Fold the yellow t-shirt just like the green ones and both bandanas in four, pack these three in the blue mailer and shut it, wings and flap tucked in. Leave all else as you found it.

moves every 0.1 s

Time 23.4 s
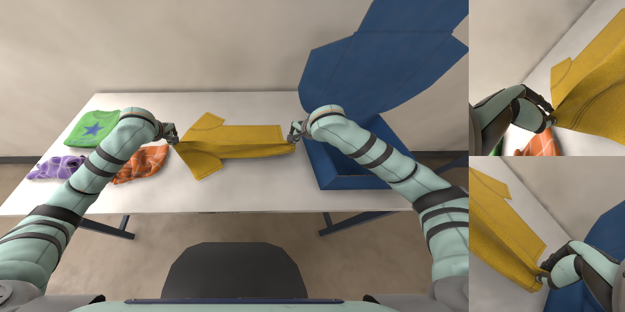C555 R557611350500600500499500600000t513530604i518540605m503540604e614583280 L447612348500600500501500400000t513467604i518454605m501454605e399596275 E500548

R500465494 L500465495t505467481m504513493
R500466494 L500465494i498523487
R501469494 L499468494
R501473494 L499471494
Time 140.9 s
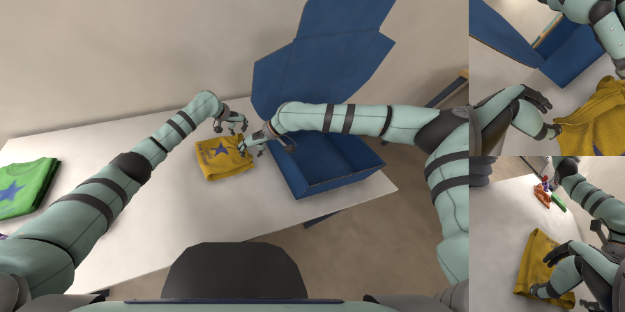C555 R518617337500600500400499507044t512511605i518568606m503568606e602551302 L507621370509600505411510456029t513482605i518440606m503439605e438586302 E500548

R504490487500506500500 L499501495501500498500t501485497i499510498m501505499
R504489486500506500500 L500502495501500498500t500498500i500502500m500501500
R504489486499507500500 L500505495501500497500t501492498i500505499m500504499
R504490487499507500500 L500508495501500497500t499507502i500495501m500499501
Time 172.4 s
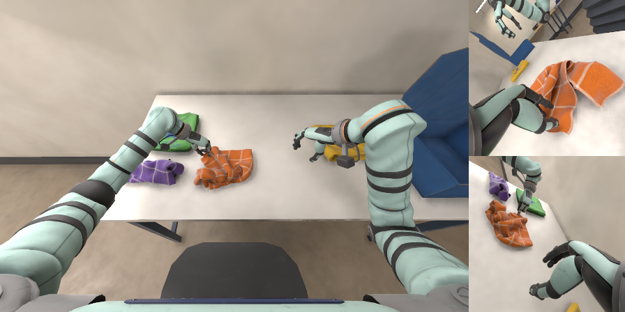C555 R555594324500600500442500582044t512511605i518568606m503568606e600606270 L472631349505600500400505503005t513471605i519438609m504470589e414595288 E500548

Lt497535499i497477497m500495476
Lt501523497i496484496
Lt503511497
Lt502506498i497496498m500498498
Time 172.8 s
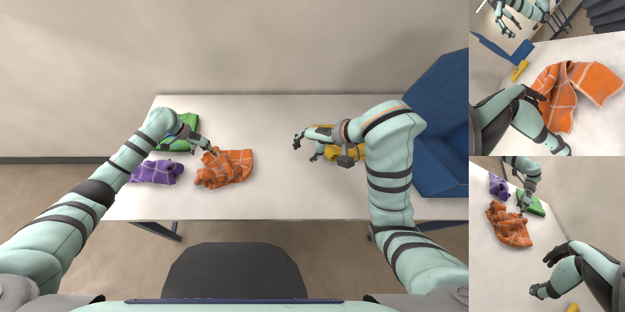C555 R555594324500600500442500582044t512511605i518568606m503568606e600606270 L472631349505600500400505503058t511510603i515413605m504465565e414595288 E500548

Lt501496500i498502500m500499498
Lt501489501i499508501
L500498499t501483501i499512500m501500499
Lt501484501
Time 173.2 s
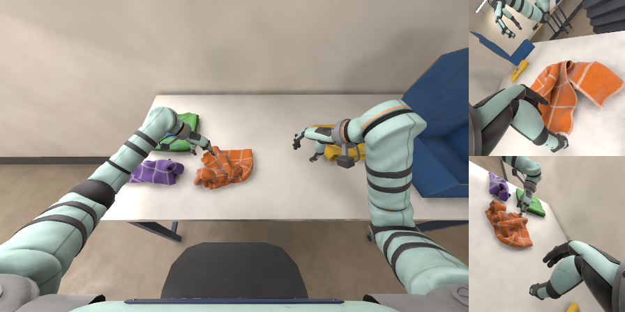C555 R555594324500600500442500582044t512511605i518568606m503568606e600606270 L472631349505600500400505503040t512497604i513425607m505464563e414595288 E500548

Lt501487500
Lt500495500i500506499
Lt500497500i500505500
Lt500498500i500505500
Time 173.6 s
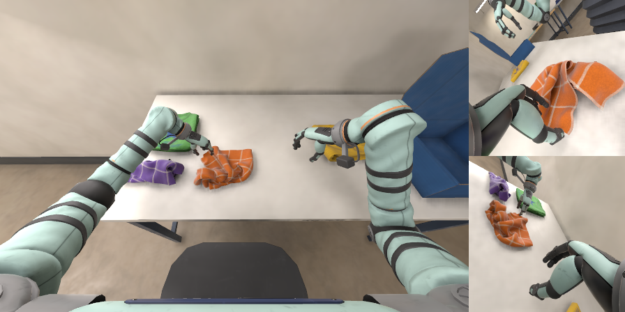C555 R555594324500600500442500582044t512511605i518568606m503568606e600606270 L472631349505600500400505503029t513489604i513431605m505464562e414595288 E500548

Li500503500
Lt501487498i501514498m500500498
Lt500499500i500502500m500499500
hold
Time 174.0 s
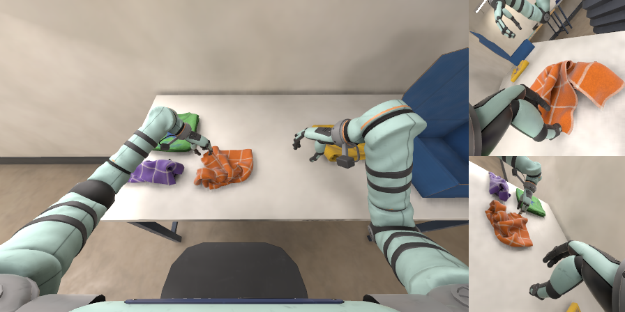C555 R555594324500600500442500582044t512511605i518568606m503568606e600606270 L472631349505600500400505503019t513483604i513438605m505463562e414595288 E500548

Lm500500501
hold
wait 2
L501498499
hold
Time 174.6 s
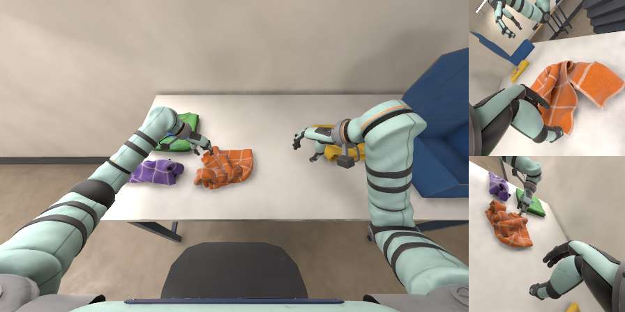C555 R555594324500600500442500582044t512511605i518568606m503568606e600606270 L472631349505600500400505503025t513486604i513435605m505463562e414595288 E500548

L501498498
L501498498
L501498498
L502498498
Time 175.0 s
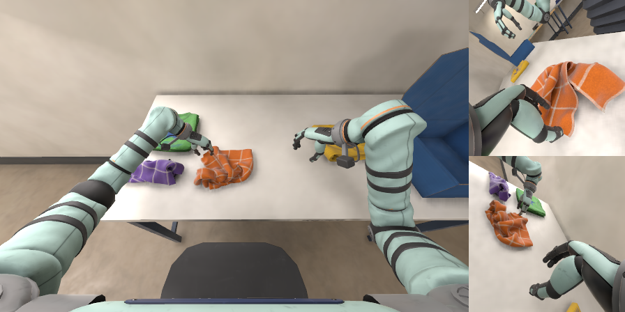C555 R555594324500600500442500582044t512511605i518568606m503568606e600606270 L473630348505600500400505503025t513486604i513435605m505463562e414595288 E500548

hold
L501498498
L501498498
L501499498
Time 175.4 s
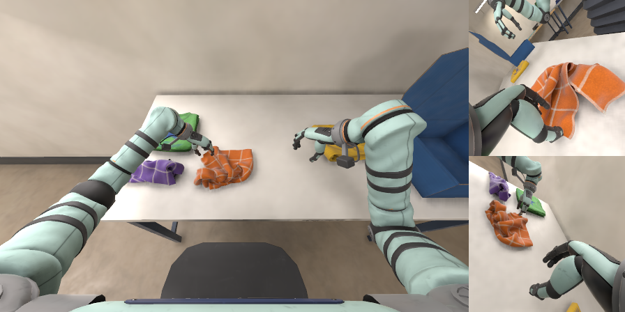C555 R555594324500600500442500582044t512511605i518568606m503568606e600606270 L474630348505600500400505503025t513486604i513435605m505463562e414595288 E500548

L501499498
L501498498
L501498499
L501498499
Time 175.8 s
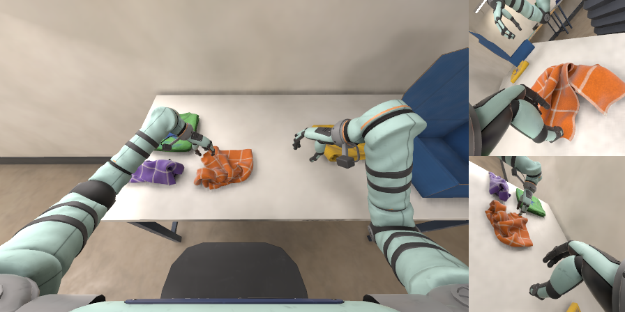C555 R555594324500600500442500582044t512511605i518568606m503568606e600606270 L474630348505600500400505503025t513486604i513435605m505463562e415596288 E500548

hold
hold
L501504499
L501510498
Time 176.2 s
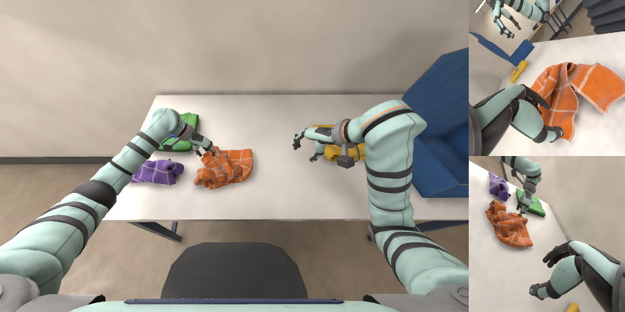C555 R555594324500600500442500582044t512511605i518568606m503568606e600606270 L474631348505600500400505503025t513486604i513435605m505463562e415596288 E500548

L502512498
L502512499
L502512499
L501510499e508506498
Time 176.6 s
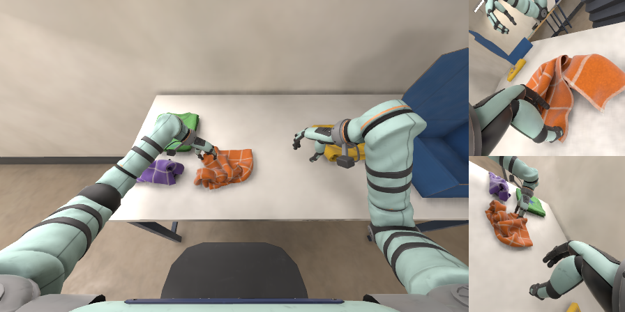C555 R555594324500600500442500582044t512511605i518568606m503568606e600606270 L475638348505600500400505503025t513486604i513435605m505463562e417598287 E500548

L501505499
L500503498
hold
hold
Lt501497501i500503500
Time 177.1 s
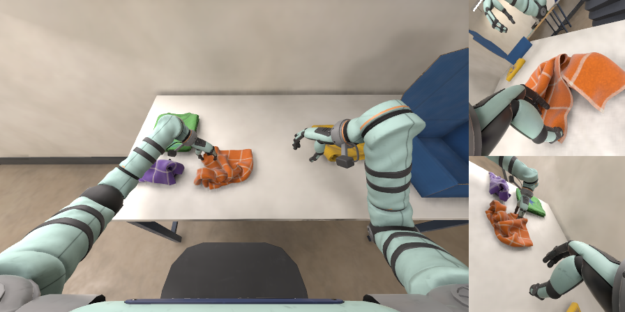C555 R555595324500600500442500582044t512511605i518568606m503568606e600606270 L475638348504600500400504503025t512487604i513435605m505463562e418599287 E500548

Lt500492500i500508500
Lt500493500i500507500
Lt501485497i501513497m500500499
Lt503472492i504524491m500500497
